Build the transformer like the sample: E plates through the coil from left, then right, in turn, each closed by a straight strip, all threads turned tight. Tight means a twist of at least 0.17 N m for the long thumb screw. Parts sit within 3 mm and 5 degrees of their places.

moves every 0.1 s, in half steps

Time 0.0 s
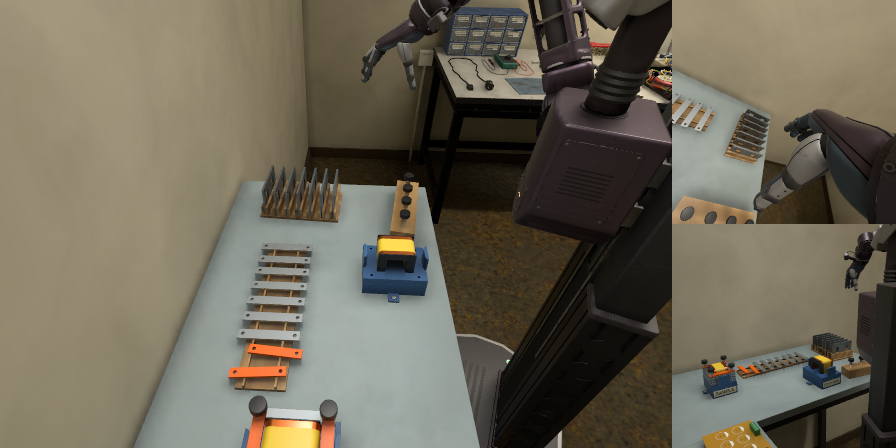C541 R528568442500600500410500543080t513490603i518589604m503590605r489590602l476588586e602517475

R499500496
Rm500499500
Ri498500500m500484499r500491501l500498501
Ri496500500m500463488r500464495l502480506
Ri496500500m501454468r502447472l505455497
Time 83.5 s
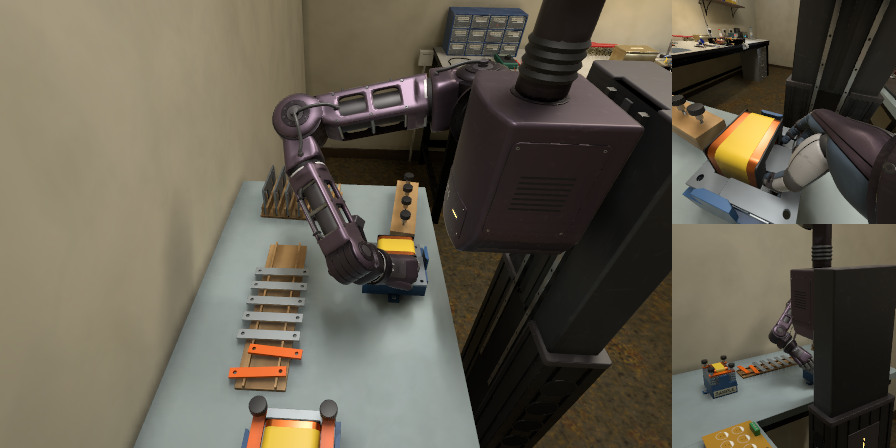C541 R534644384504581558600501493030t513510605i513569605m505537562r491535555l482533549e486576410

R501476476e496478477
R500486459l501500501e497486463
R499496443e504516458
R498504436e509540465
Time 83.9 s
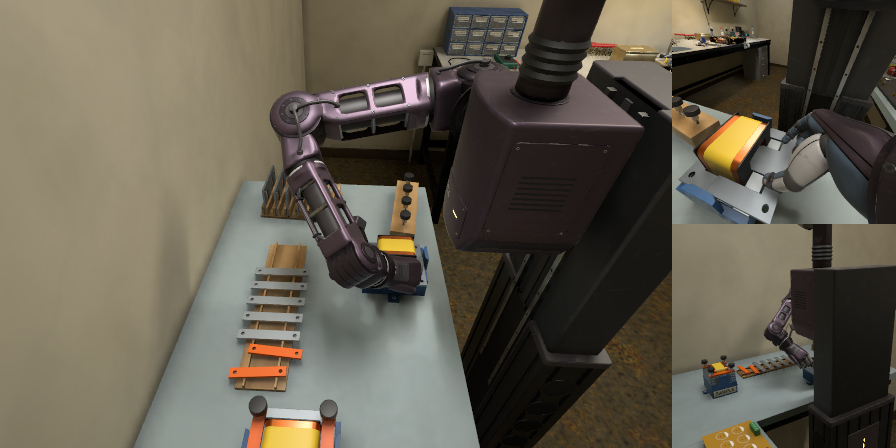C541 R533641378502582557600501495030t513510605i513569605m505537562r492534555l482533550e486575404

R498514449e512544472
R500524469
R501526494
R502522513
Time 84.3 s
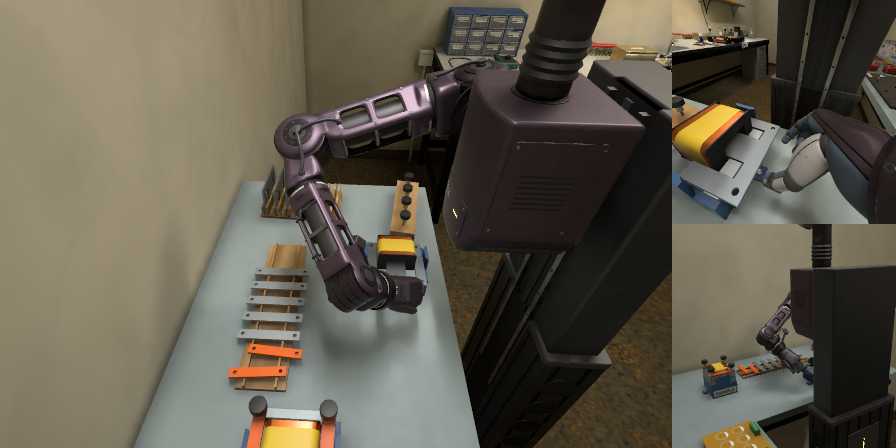C541 R533644371503582558600501494030t513510605i513569605m505537562r492534556l482533550e488582400

R501512525
R502506531e496492522
R502500531e493478517
R503500529e492470511
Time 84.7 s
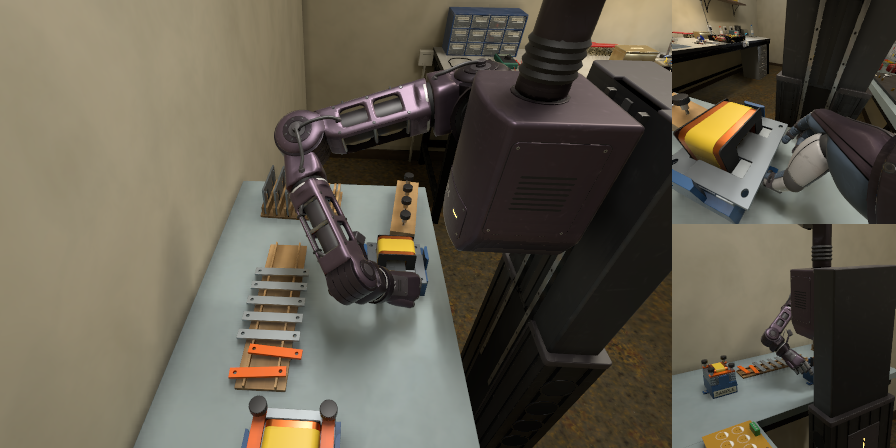C541 R533646376503582557600501494030t513510605i513569605m505537562r492534556l482533550e487581404

R502502523e495478507
R503504515e499494506
R502504509e499498504
R503502507e499498506
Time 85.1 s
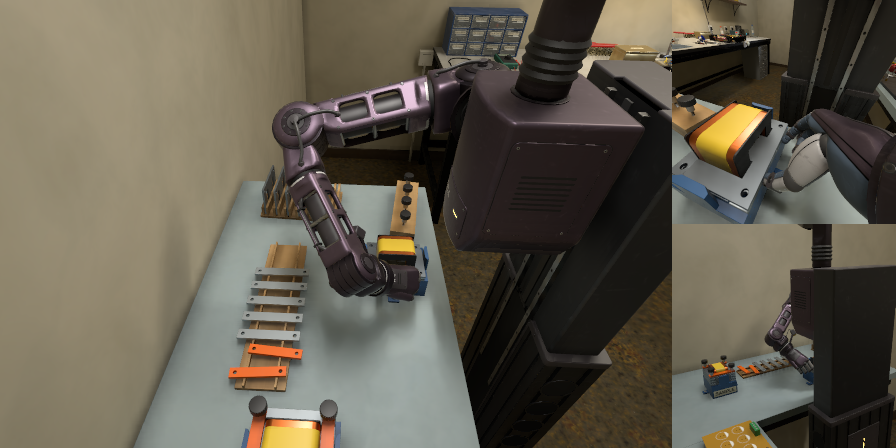C541 R534647380503582557600501494030t512510605i512569605m505537562r492534556l482533550e487578405

hold
R500500502
R500488490
R500472478e499496494
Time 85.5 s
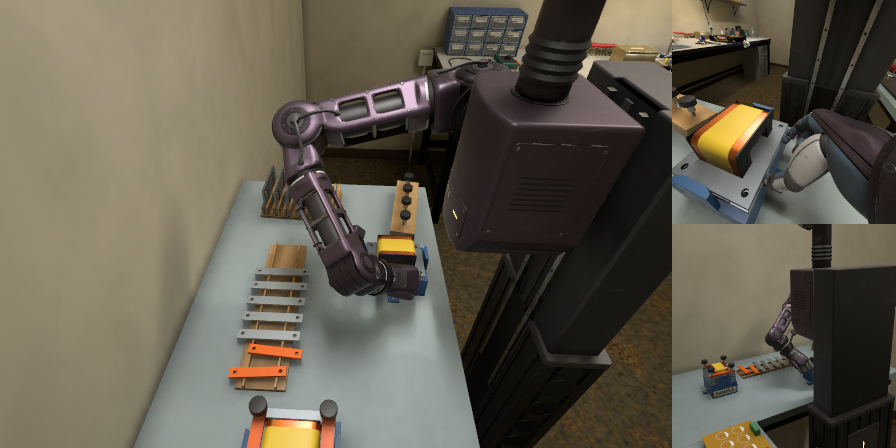C541 R533646380503582557600501494030t512510605i512569605m505537562r492534556l482533550e487578405

R500448467
R500430467e497478493
R499416473e493456497
R501414482e493442495
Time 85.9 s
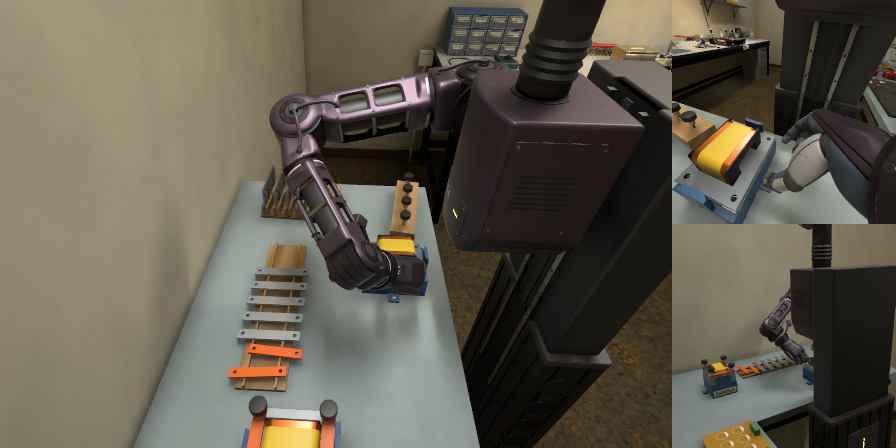C541 R533636374502582557600501494030t513510605i512569605m505537562r492534556l482533550e486573404

R502442490
R501474496
R500496500500500498500
R500500500
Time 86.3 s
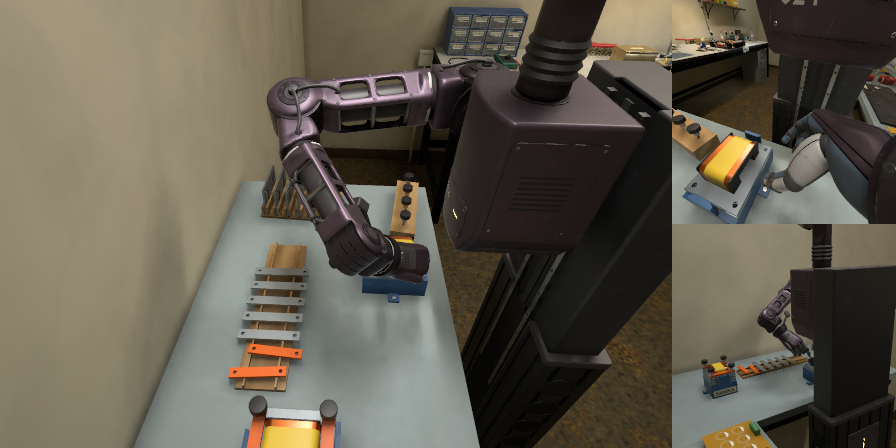C541 R533626373502582557600501494030t513510605i512569605m505537562r492534556l482533550e485567403

hold
R491502502498506500500t500505500i500495500e500492510
R470506508496520501500e498484542
R441510519489536502500t500505500i500495500e501482580
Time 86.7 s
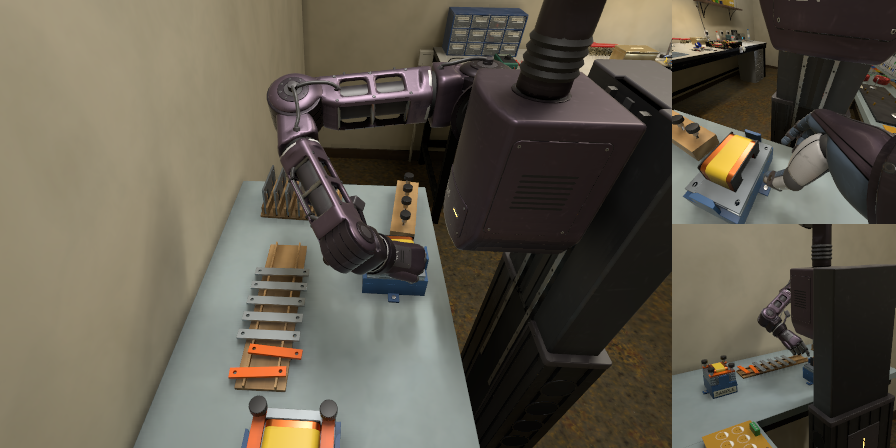C541 R531626373506583556599500489025t513513605i512565605m505537562r492534556l482533550e485566406

R419514527485552501500t500504500i500495500
R406514535483560503500t500504500i500495500
R402518534485564505500t500502500i500497500
R402518534484564509500t500507499i501492499m500500499r500500499l500500499e533502606
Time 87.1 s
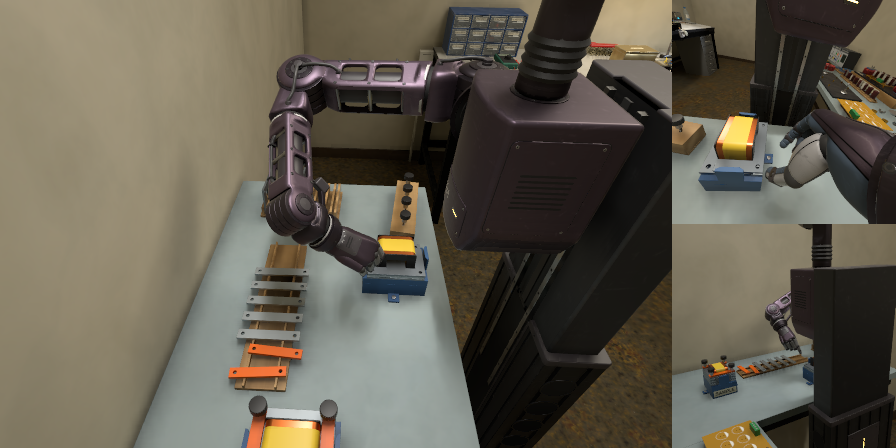C541 R514630379523588541588499453018t513517605i513560605m505537562r492534556l482533550e488566429

R402516532486564511500t500503499i500497499m499500500r500501500l500499500
R402516532488564512500t499500500i500501500r500501500
R404516533488564512500m500500501r500500501
R404518535489566514500e535510560
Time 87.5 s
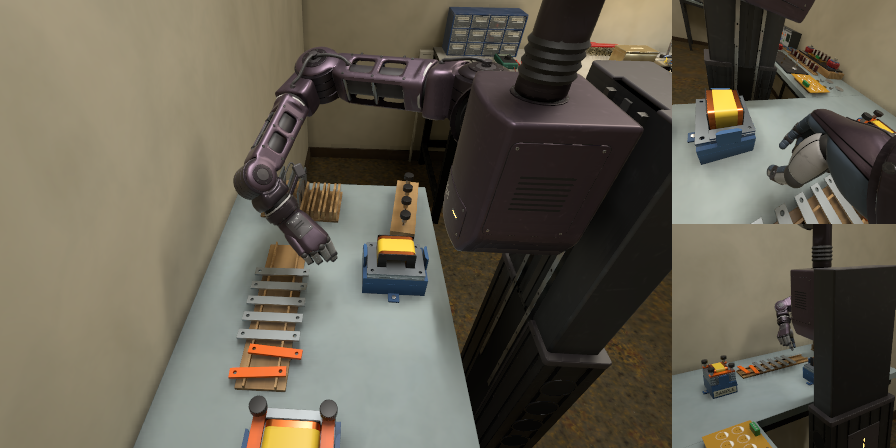C541 R495633385531593520559498419015t512519604i513558605m505537562r492534556l482532550e495568446

R406518533491564517500e530506546
R407516531493564517500
R409516529495562517500
R419520527497558516500
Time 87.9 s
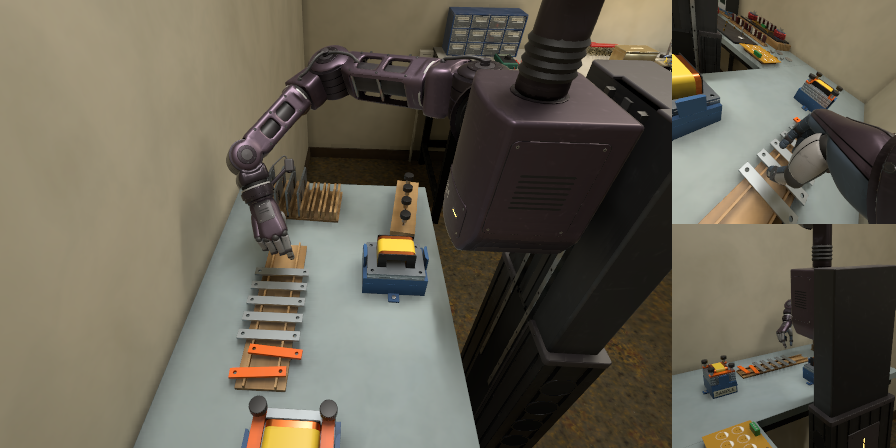C541 R476637392526597502519497402016t512519604i513559605m505537563r492534556l482532550e501569454

R437526521497548514500
R463538511498532510500
R485550503499516506500e502522498
R500544498502506502500
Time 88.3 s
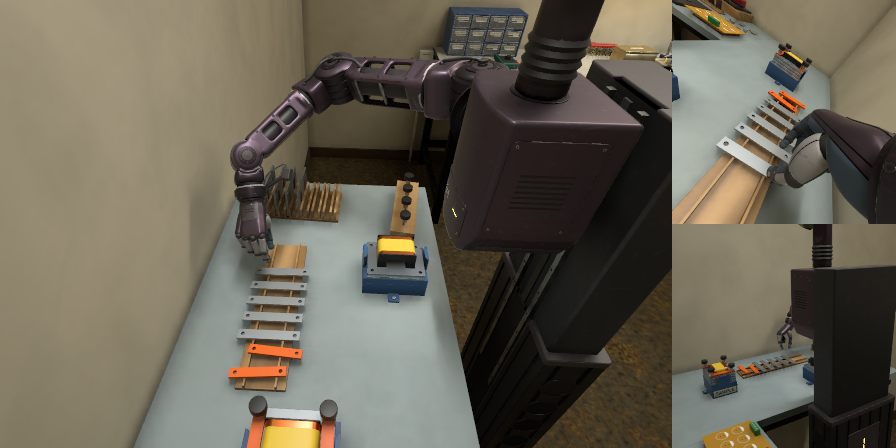C541 R466643395519598495496496400016t512519604i513559605m505537563r492534556l482532550e503574456

R505524497
hold
hold
hold
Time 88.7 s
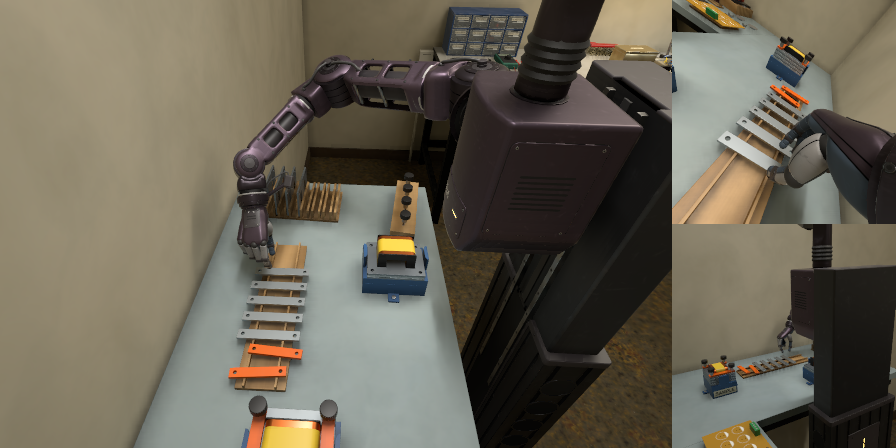C541 R467647395518598496494497400016t512519604i513559605m505537563r492534556l482532550e503574456

hold
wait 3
R505518495
R508538491498498500500
R510546492
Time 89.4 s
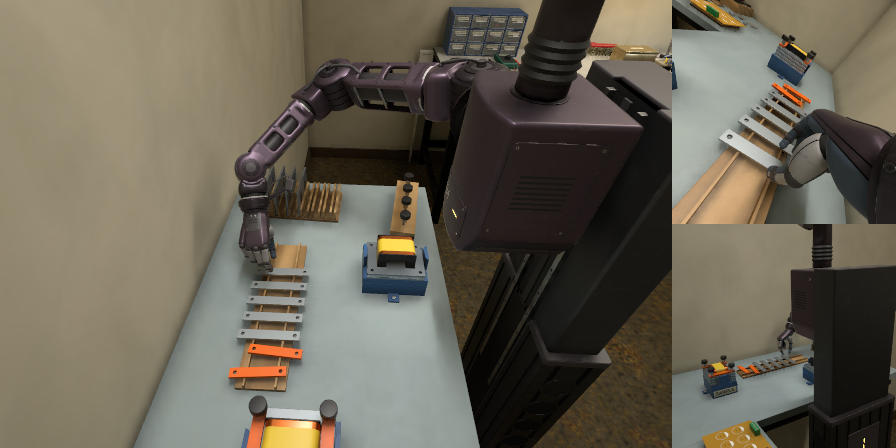C541 R467651394519598495495496400016t512519604i513559605m505537563r492534556l482532550e503577455

R507540493500498500500
R507524497
hold
hold
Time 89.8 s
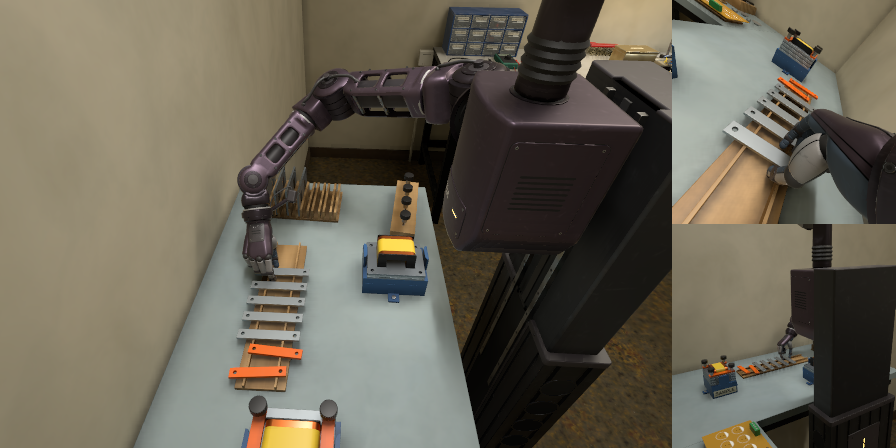C541 R468656394519598495496496400016t512519604i513559605m505537563r492534556l482532550e503581454

Rt501506500i500495500
R500500498
Rt500505500i500495500
R503500496t500504500i500495500
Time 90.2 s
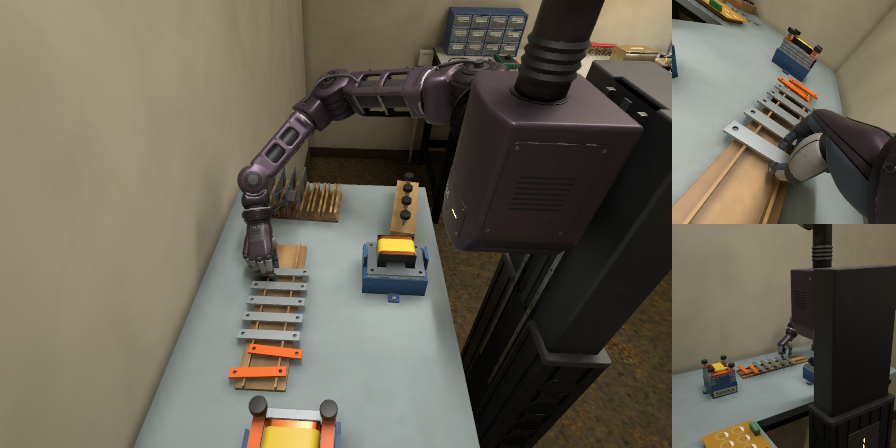C541 R468656394519598495496496400009t513524605i513555605m505537563r492534556l482532550e503581454

R503500496t500500499i500499500
Rt501506498i501494498m500500499r500500499l500501499
Rt501512496i502489496m500500497r500500497l501500498
Rt501515496i502486495l501500498
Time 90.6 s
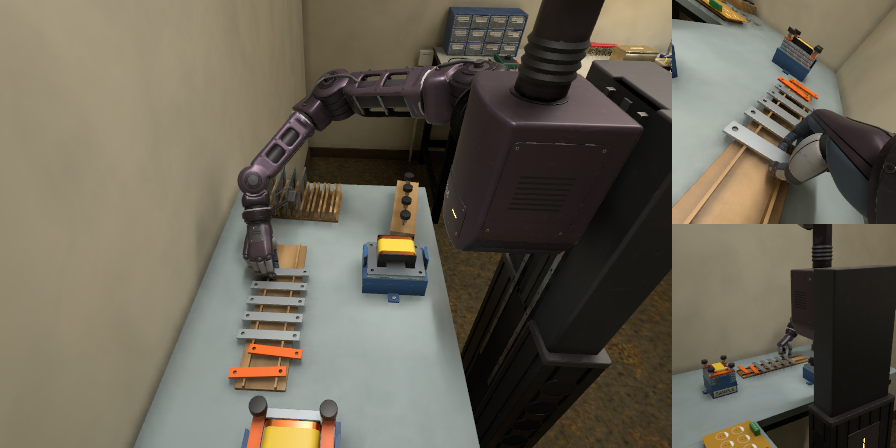C541 R468657394519598495496496400007t513525604i513553605m505537561r492534554l482533549e503581453

Rm500500497r500500497l501500498
Rm500500497l501500498
Rr500500498l500500498
Rm500500497r500500498l500500498
hold
Rm500500498r500500498l500500498
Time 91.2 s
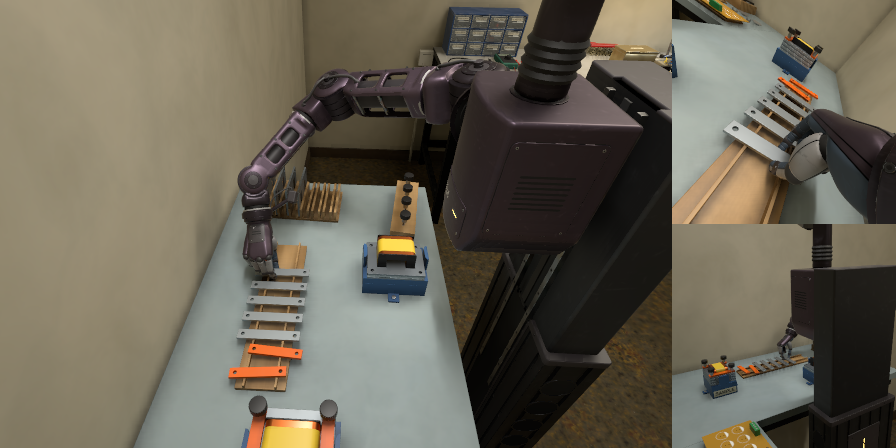C541 R468656394519598495496496400007t513525604i513553605m505537556r492534551l482533546e503581453

R502494498m500500498r500500498l500501498
R502474498
R502450498
R500424498m500501498r500501499l500501499e501450516
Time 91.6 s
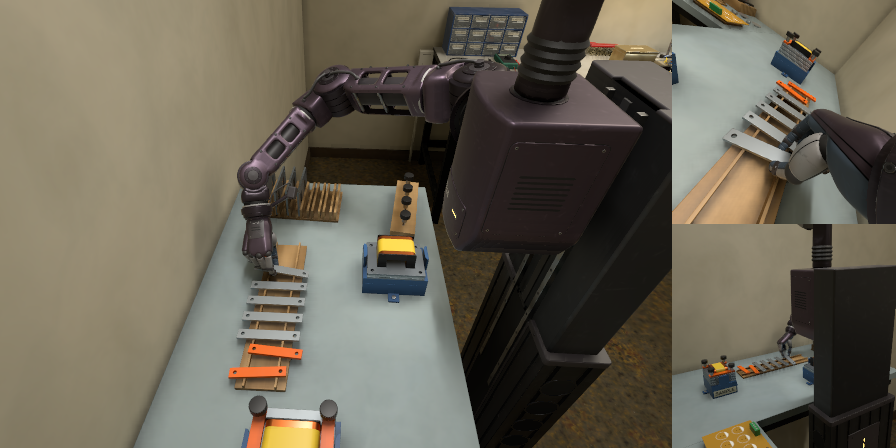C541 R468652394519598496496496400007t513525604i513553605m505537554r492533549l482534544e503578455

R500410498e504442519
R500402498e506440520
R502402498e509444518
R502412498t502514496r500501499l500501500e511452516
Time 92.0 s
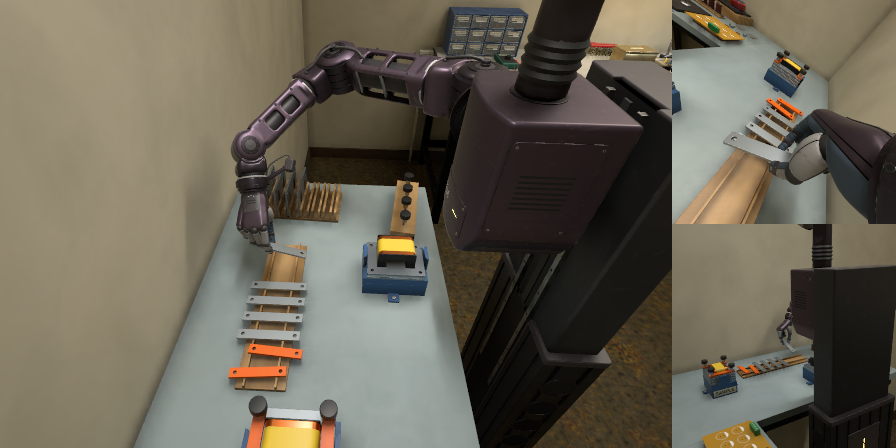C541 R468634394519598496496496400007t513525604i513553605m505538552r492534548l482534543e505567459

R502426498e508462512
R502454498e505478505
hold
hold
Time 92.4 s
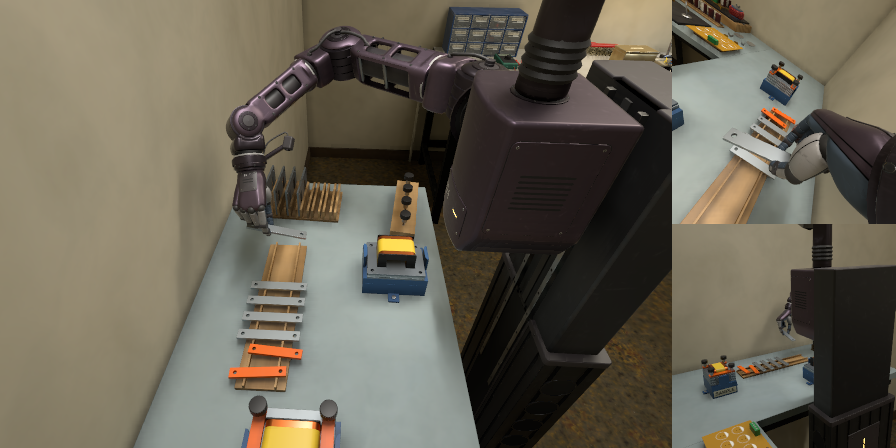C541 R468624394519598496496496400007t513525604i513553605m505538552r492535547l482535543e506561460

hold
R529504506499500494500
R558508515500502490500
R587512527499502485500
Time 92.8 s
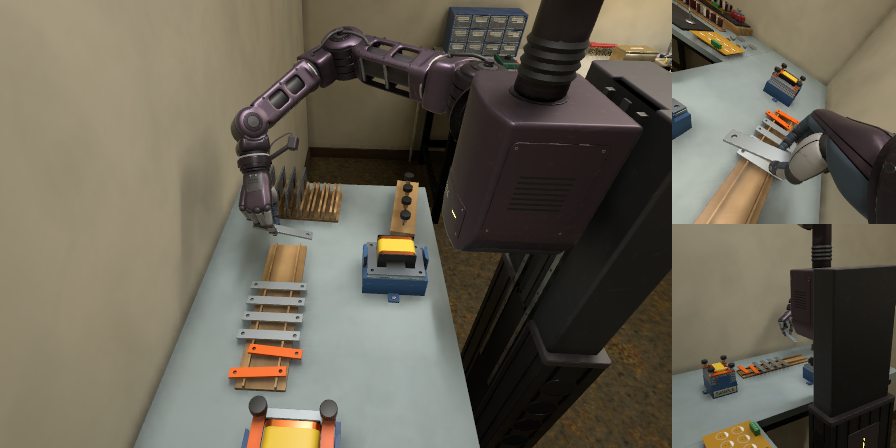C541 R473625395522597495495496400007t513525604i513553605m505538552r492535547l482535543e508562463

R596514531499502484500e552502547
R603518534499502482500e556502545
R602516532500502480500e561504544
R602516532500502480500e562508540
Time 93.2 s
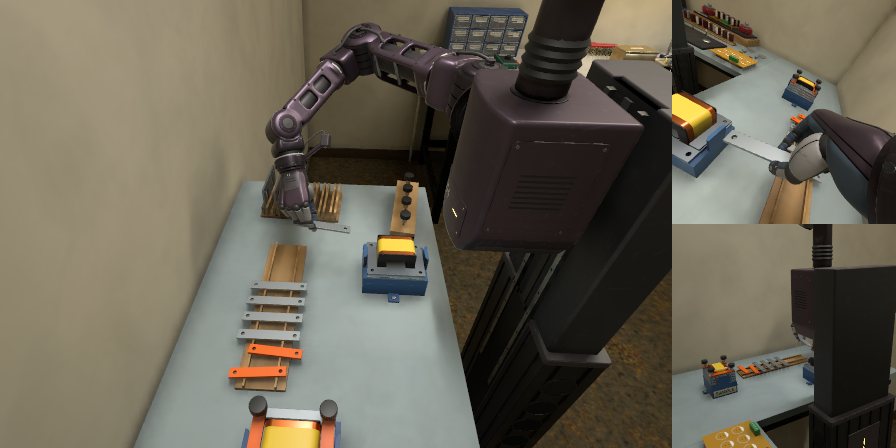C541 R493628402533594494493496400007t513525604i513553605m505538552r492535547l482535543e520563472

R602518532499502482500
R595528526499502484500
R582538520499502485500
R553548508500500490500
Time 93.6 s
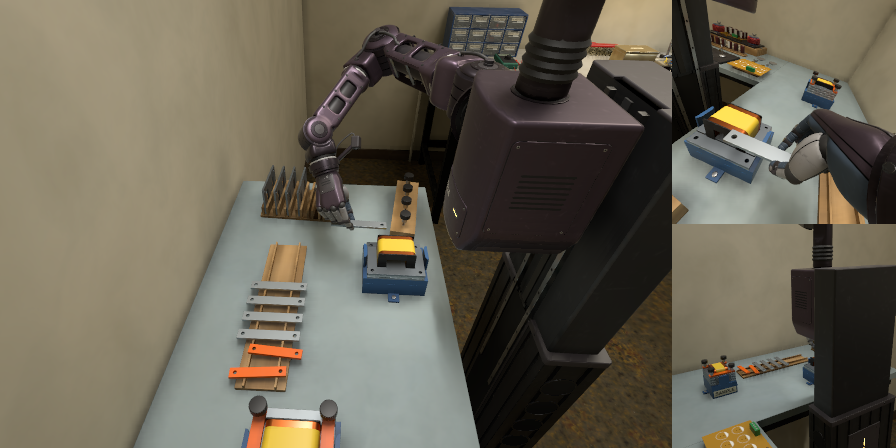C541 R512633408543590493491496400007t513525604i513553605m505538552r492535547l482535543e531566478

R529550497
R511536494
hold
R500500498500500500500
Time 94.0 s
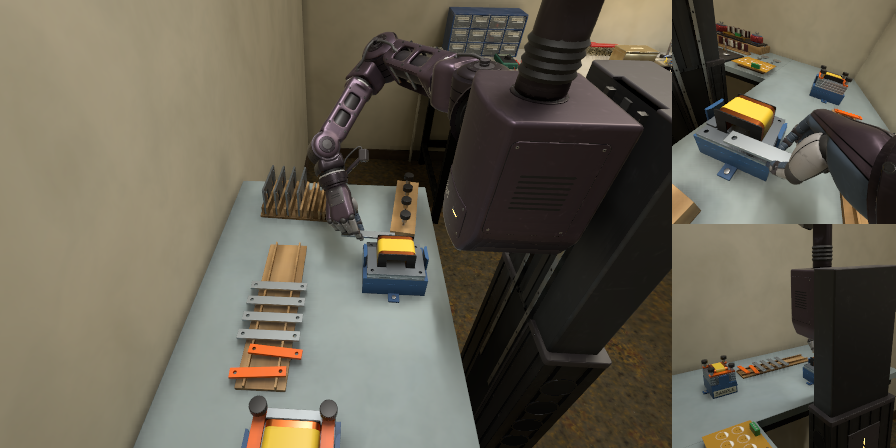C541 R516640408545589493491496400007t513525604i513553605m505538552r492535547l482535543e531569478

hold
hold
hold
hold
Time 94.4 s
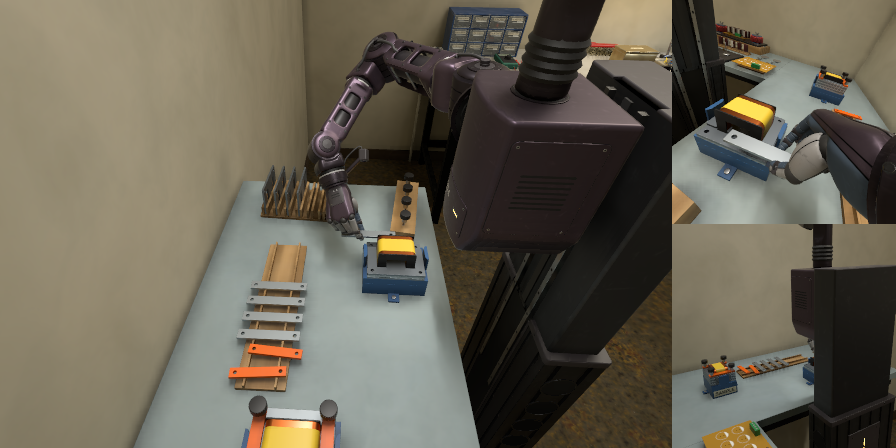C541 R516640408545589493491496400007t513525604i513553605m505538552r492535547l482535543e531569478

hold
R503512494500498498500
R504524489501498496500
R504530489e476508487
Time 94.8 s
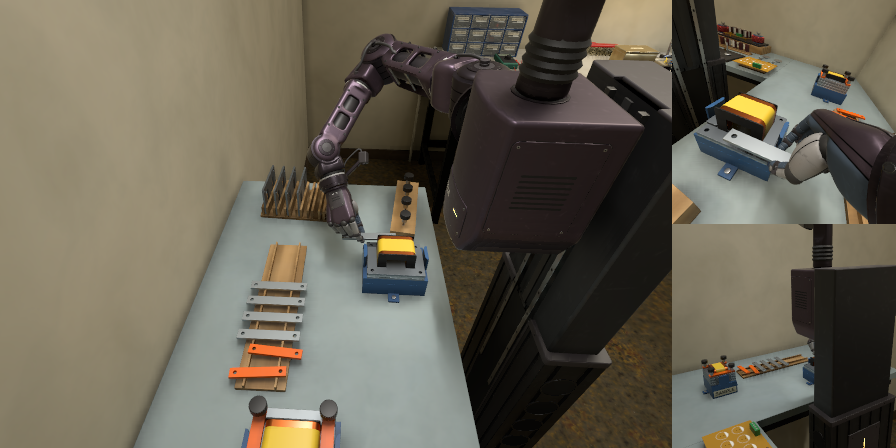C541 R516642407546588493492496400007t513525604i513553605m505538552r492535547l482535543e529570477

R502526490t501511497i501490497r500501500e483508491
R501516494t500504499i500497499
Rt500499500i500501500r500499500
Rt500497500i500503500r500499500
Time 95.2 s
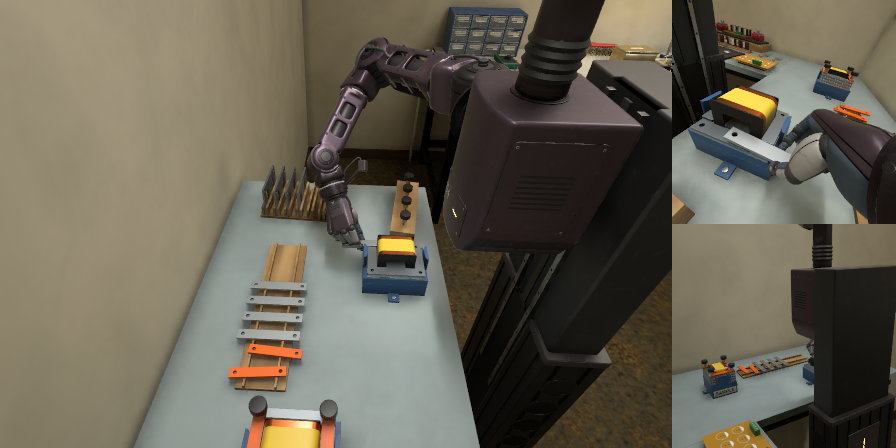C541 R517646406547588493492497400009t513525604i513554605m505538552r492536547l482535543e527571476

R502500500t500496500i500503500
hold
Ri500502500
Ri500502500
hold
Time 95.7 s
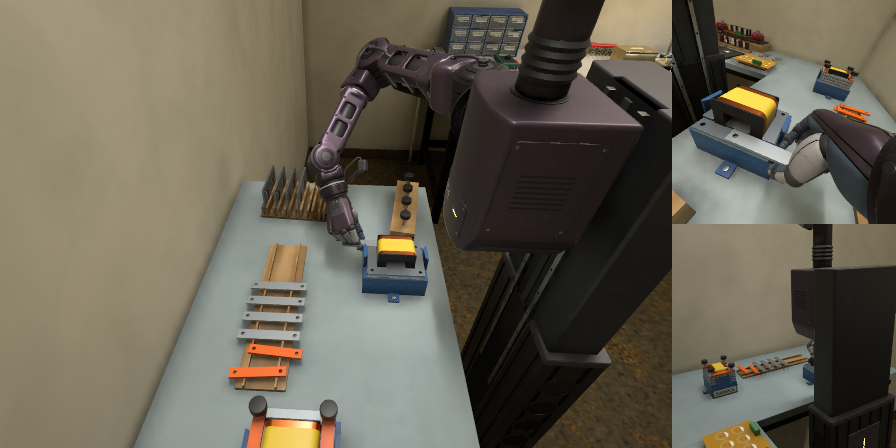C541 R517646406547588493492497400014t513521604i513557605m505538552r492535547l482535543e527571476

hold
Ri501502500
hold
R501498496i501503501
R501486496
R498474498
R483472505
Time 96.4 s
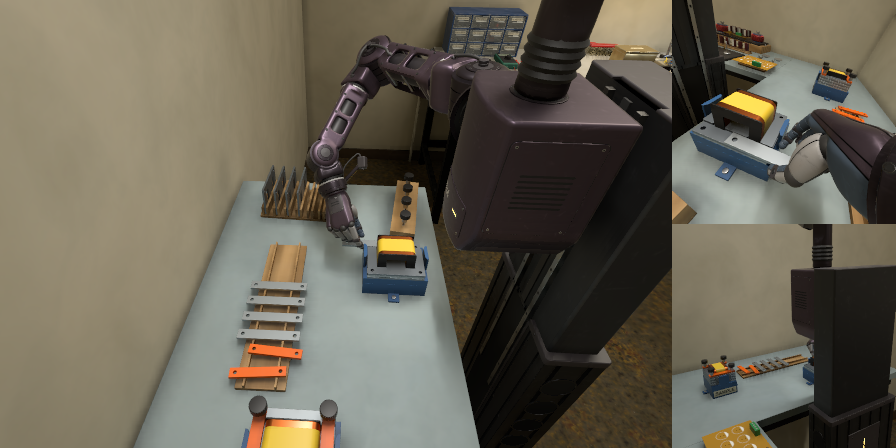C541 R516643406547588493492497400015t513521604i513559605m505538552r492535547l482535543e528570476

R461480513
R439490523t500499500i499500500m500499503r500500502l500499502
R428500525m500499506r500499503
R441512519m500498506l500498504
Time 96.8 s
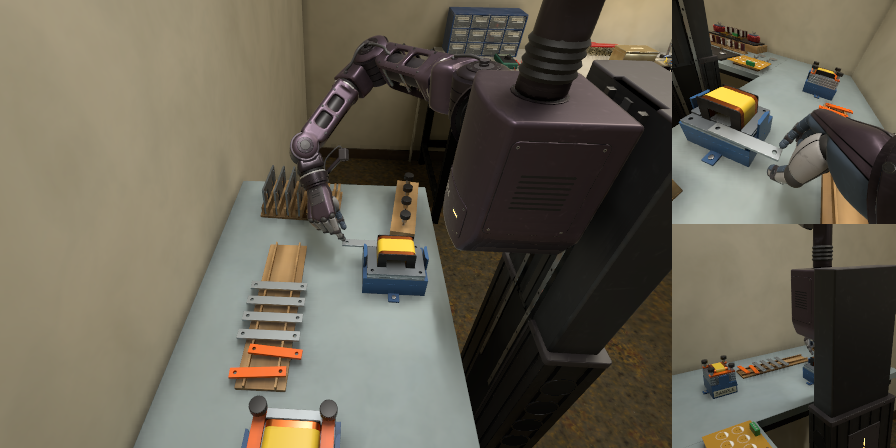C541 R504642411547588493492497400015t512520604i513559606m506537557r492534550l482534545e525570475

R463520511m500500505r500499505l500500503e476508485
R491522504m500500502l500500503
R512518500m500500502r499500504l501499503
R535510497m500500502
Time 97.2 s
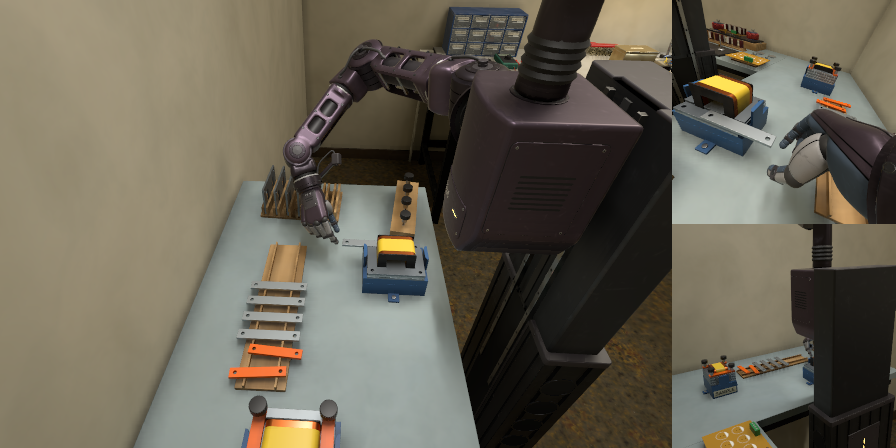C541 R503646412547588493492497400015t512520604i513559606m506536560r492534555l482533549e523572473

R548504495
R554500494m500501502
R552500496
R548498495
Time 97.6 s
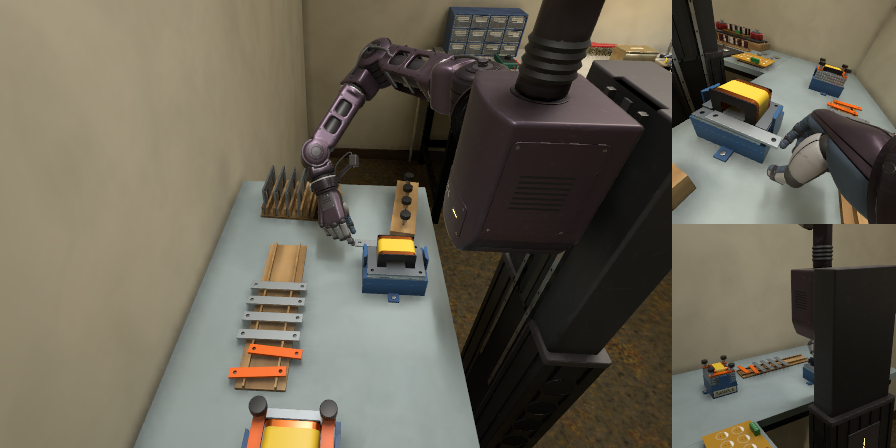C541 R513646411547588493492497400015t512520604i513559606m506537562r491534555l482533550e528572476

R542498496e519490510
R529500495e513494507
R517500497
R509500498
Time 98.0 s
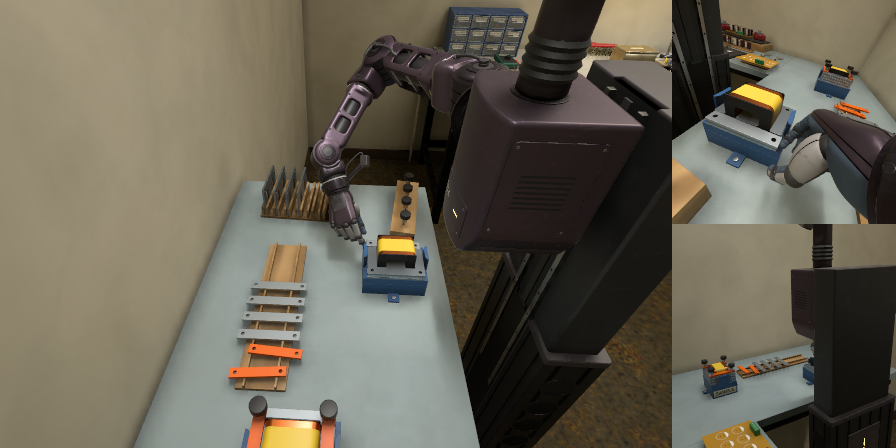C541 R518646411547588493492497400015t512520604i513559606m506537563r491534555l482533550e531571478

R500496498
R488488500
R475476503
R472456507
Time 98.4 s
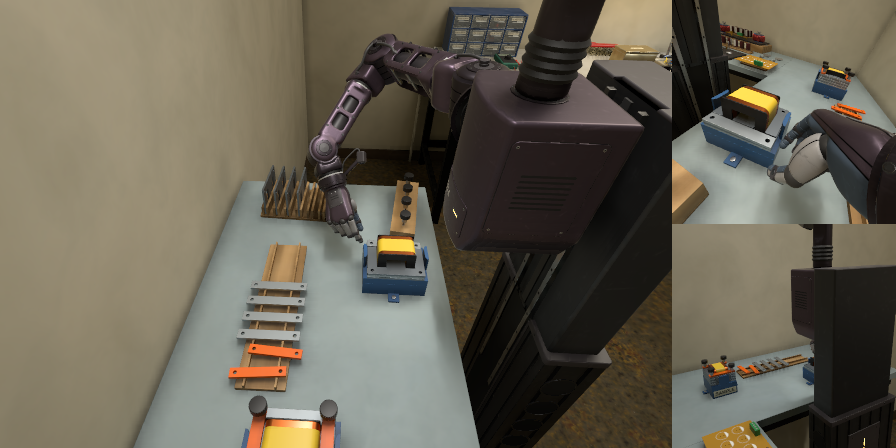C541 R515643412547588493492497400015t512520604i513559606m506537563r491534555l482533550e531570478

R476438510
R488428512
R496430509
R501454504
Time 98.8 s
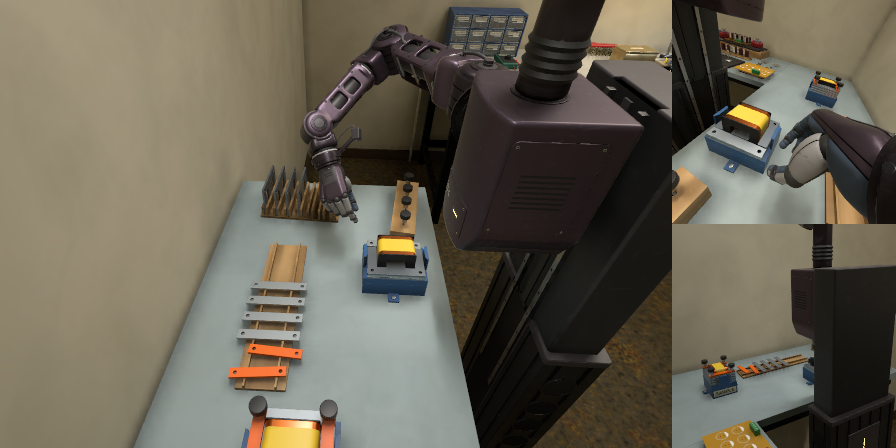C541 R513630414547588493492497400015t512520604i513559606m506537563r491534555l482533550e535565480

hold
hold
hold
hold
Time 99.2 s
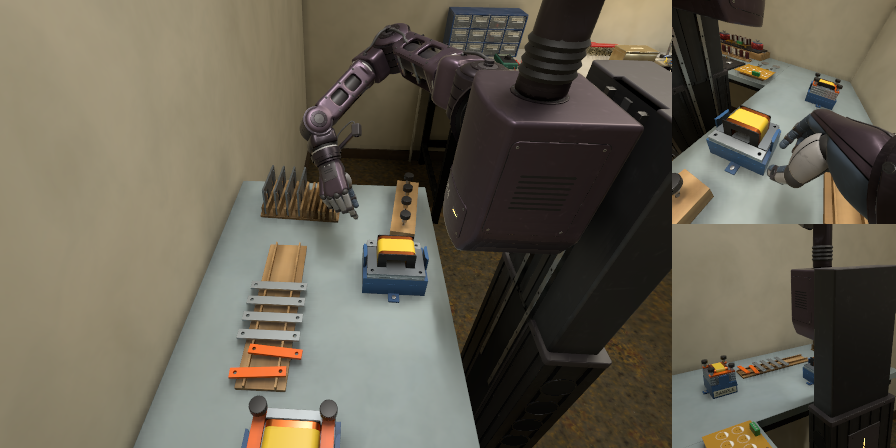C541 R513629414547588493492497400015t512520604i513559606m506537563r491534555l482533550e536565480

B496499495
B485498482
B470497464
B456497448
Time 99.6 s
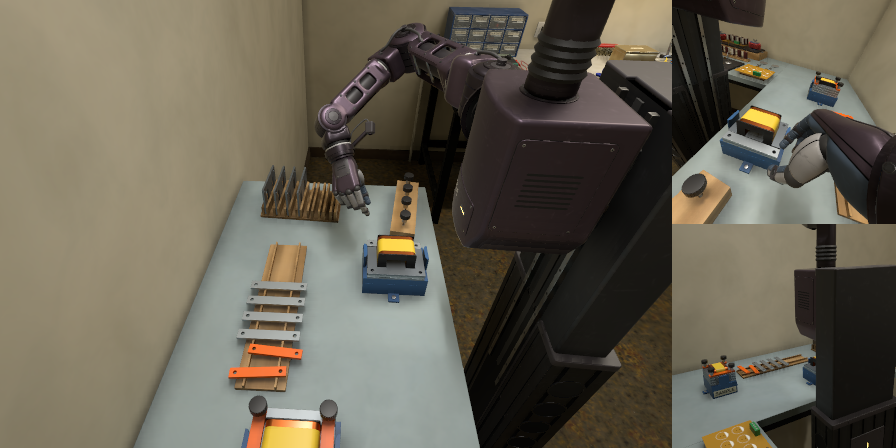C541 R523629419547588490485497401015t512520604i513559606m506537563r491534555l482533550e548565482

B447497438
B444496435
B449496439
B459497451
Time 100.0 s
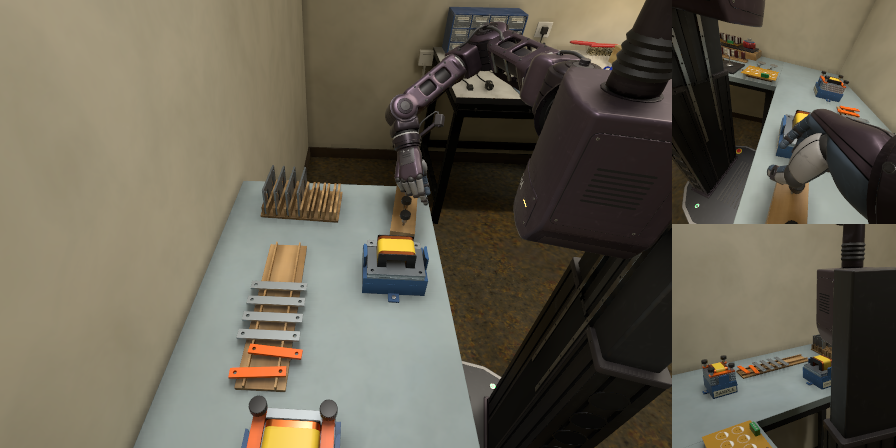C541 R558629427544588482468497405015t512520604i513559606m506537563r491534555l482533550e591565485

B473498467
hold
hold
hold
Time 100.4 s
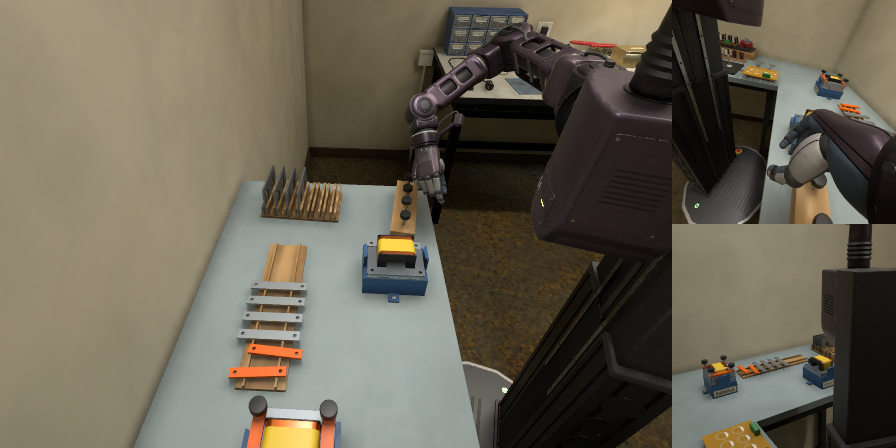C541 R564629427543588480464497407015t512520604i513559606m506537563r491534555l482533550e604565484

hold
hold
hold
hold
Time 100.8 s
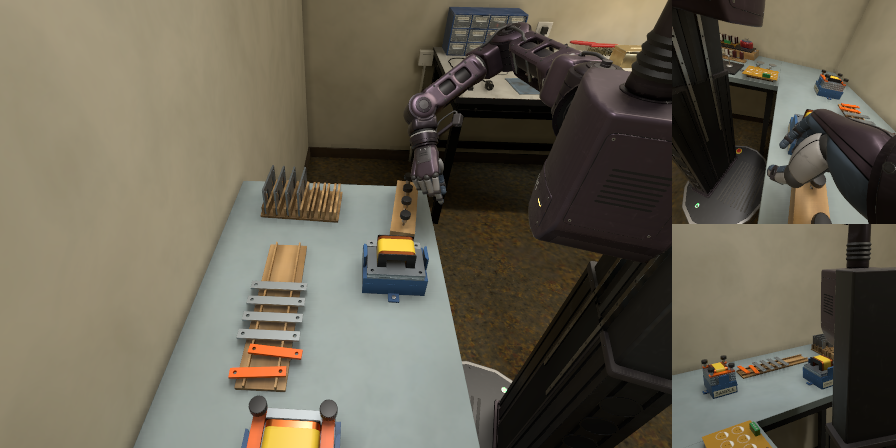C541 R564629428543588480464497407015t512520604i513559606m506537563r491534555l482533550e604565484

hold
R494500501500500502500t500498500i500501500
R480500506505498512500t500489500i500510500
R459502516510496523500
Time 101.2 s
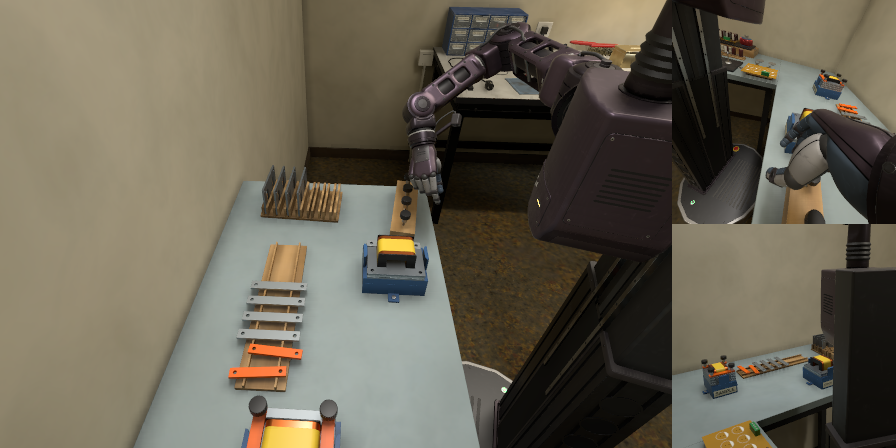C541 R561629429539590482465497406024t512514604i513565606m506537563r491534555l482533550e604565484

R434504527516494539500
R417506534519492548500
R407506539519490554500
R406508541520490558500e488498499
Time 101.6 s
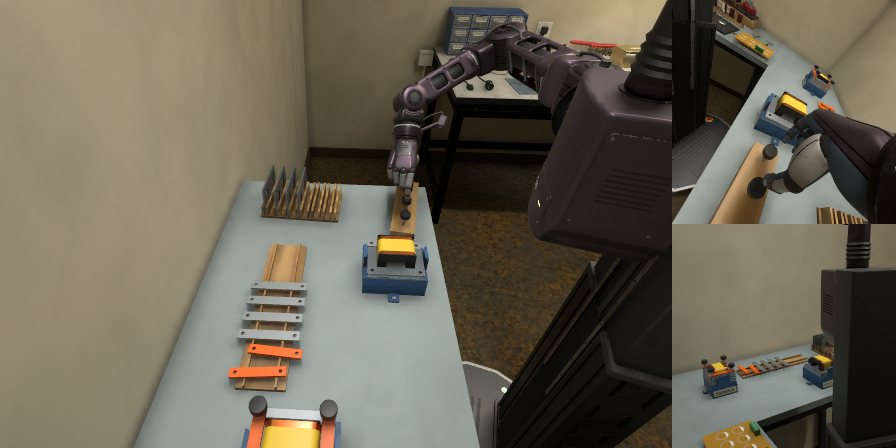C541 R543631437508600495471498404031t512509604i513569606m506537563r491534555l482533550e601564484

R404508542518490561500e490500499
R404508542518490559500e490504499
R404510542516490559500e486516497
R404512544516492561500e488522497
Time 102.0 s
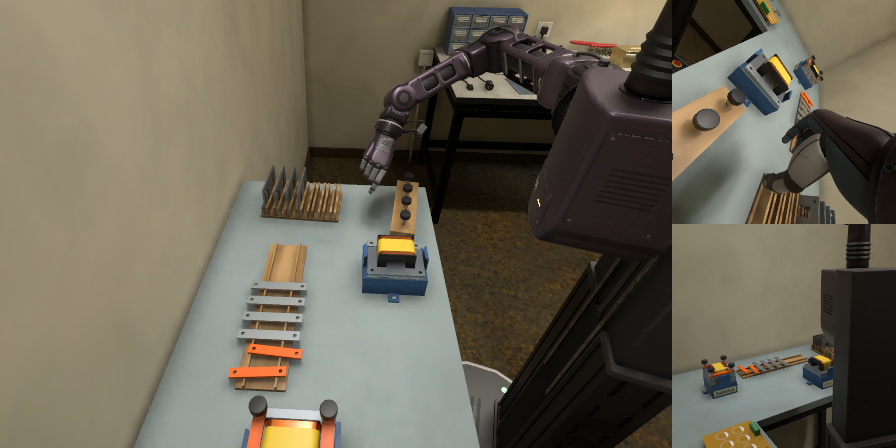C541 R523632445469595505479498402031t512509604i513569606m506537563r491534555l482533550e598565484

R406512543514492561500
R406512543514490561500
R406514543512490559500
R408516541510490557500
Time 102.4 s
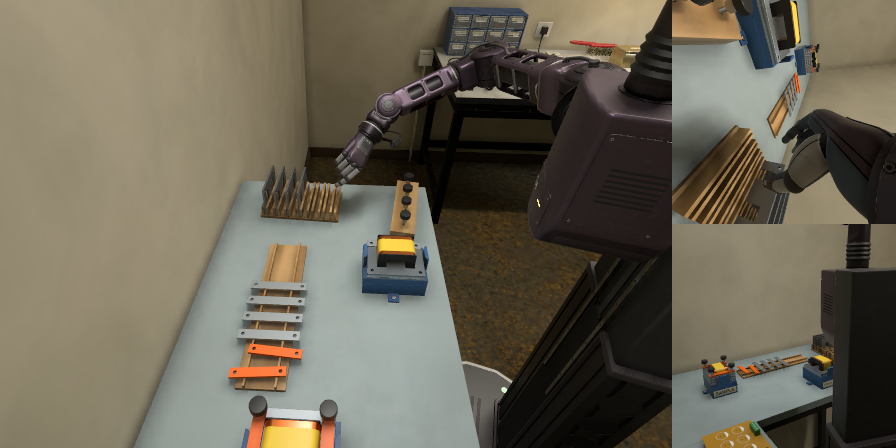C541 R503634455434575509486499401031t512509604i513569606m506537563r491534555l482533550e594574482

R417524536509492549500
R430534527506494538500
R449544515504498522500e471574467
R466548505501500510500e475560468
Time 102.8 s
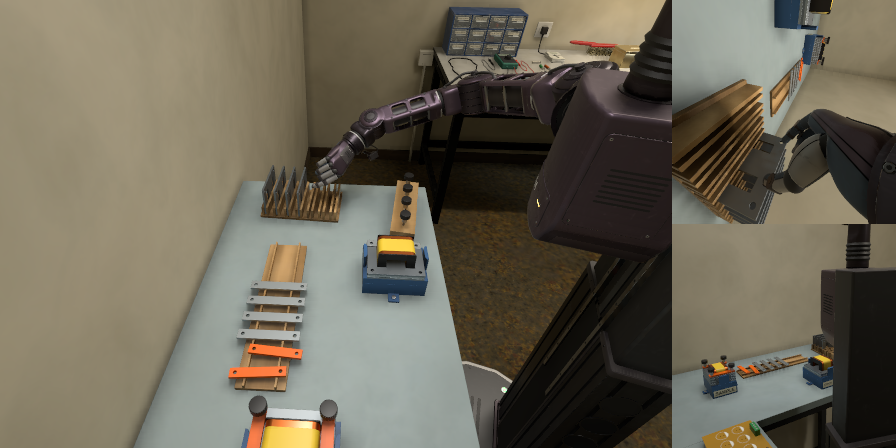C541 R490641460419558508490500401031t512509604i513569606m506537563r491534555l482533550e588589477

R484534500e486540477
Re495516490
hold
hold
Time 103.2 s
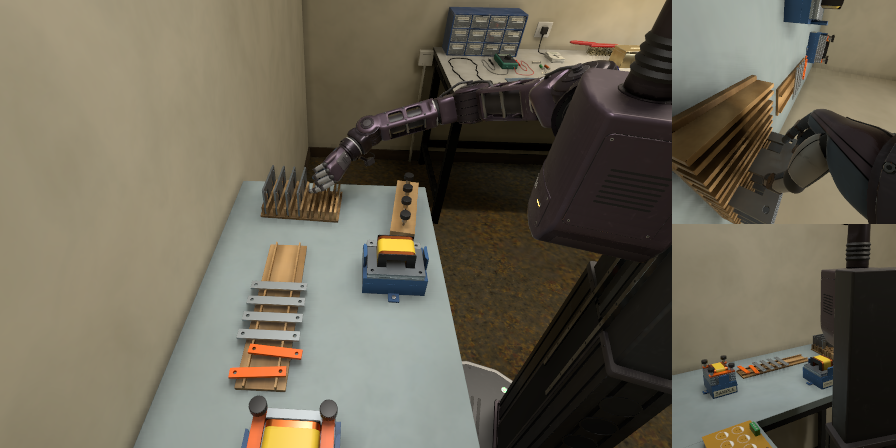C541 R488644460419558508490500401031t512509604i513569606m506537563r491534555l482533550e586594474

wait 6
R500498496
hold
hold
R502498498
hold
R494504499
R476518498
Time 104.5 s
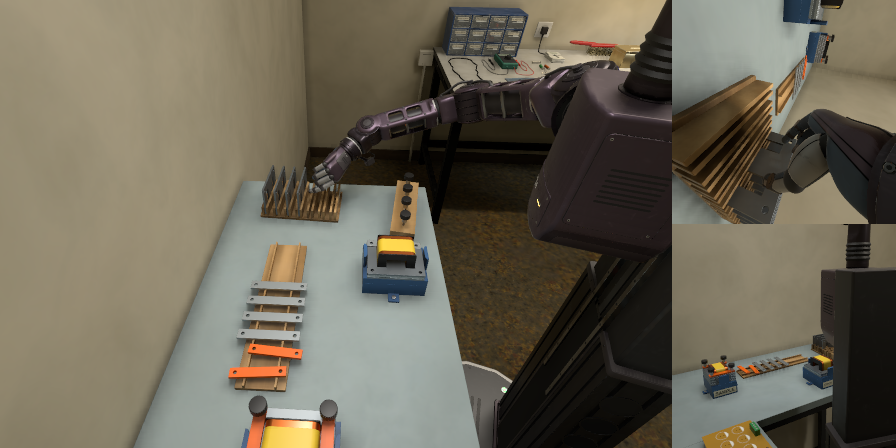C541 R488644460419558508490500401031t512509604i513569606m506537563r491534555l482533550e586594474

R466526499e463530469
R464526500e460532466
R474518501
hold
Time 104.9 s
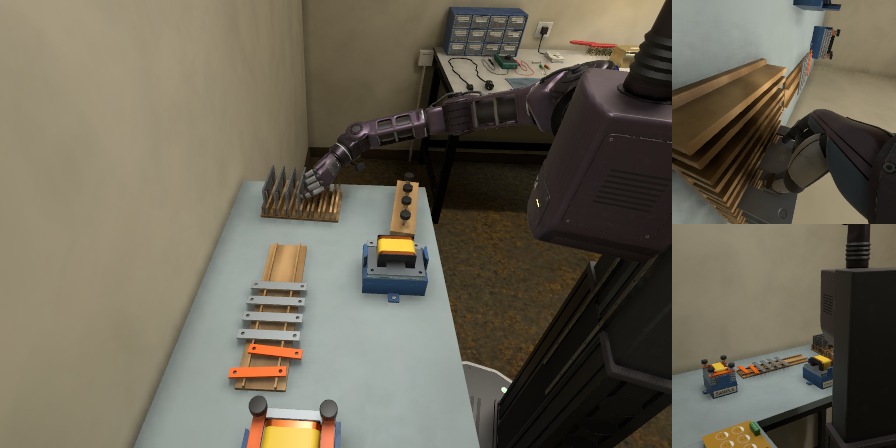C541 R481649460419558508490500401031t512509604i513569606m506537563r491534555l482533550e579599468

R498500498
hold
hold
hold
R502500498t500506500i500496500
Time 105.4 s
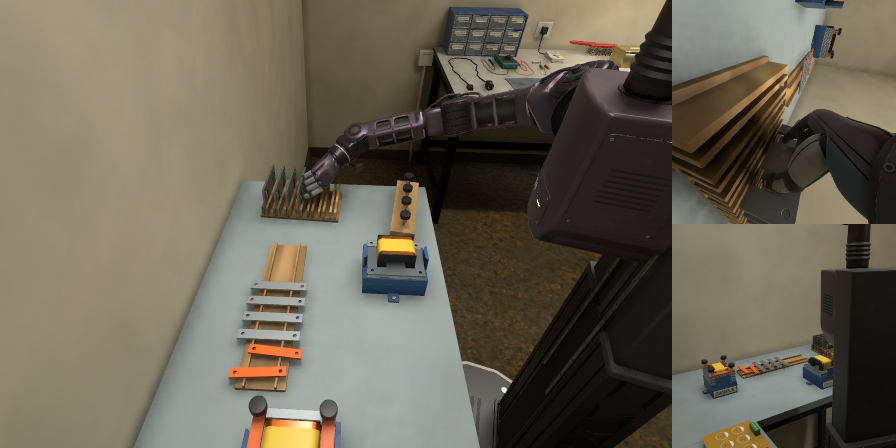C541 R481649460419558508490500401031t512509604i513569606m506537563r491534555l482533550e578600467

R502500500
Rt500506500i500495500
Rt500504500i500495500
Rt500499500i500494500
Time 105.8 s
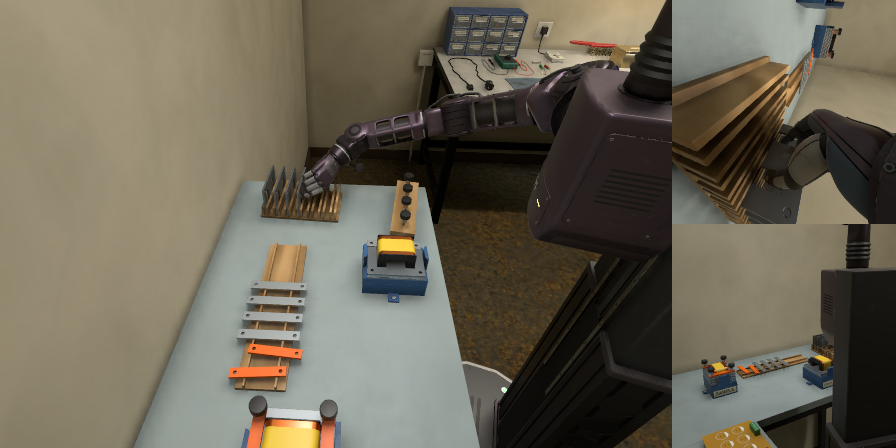C541 R481649460419558508490500401024t512514604i513564606m506537563r491534555l482533550e578600467

Rt500503499i500496499m500500499
Rt501510498i501491498m500500498r500500498l500500499
R502494498t502516497i502487497m500500497l500500498
R502478498i502486497m500500497r500500497l501500498
